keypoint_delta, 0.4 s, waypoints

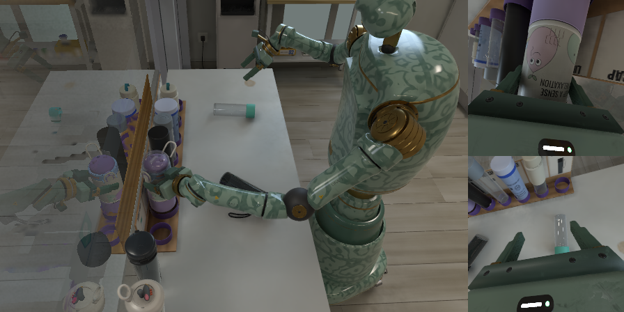R 63 811 1320, -70 72 -7, -8 1 100, 92. L -229 901 805, -68 42 60, -66 0 -75, 84. Base. Camera 1074, 1 70 71, 100 -2 0

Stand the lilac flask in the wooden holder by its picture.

R500500500 L501523500507501506493502491 B500500500
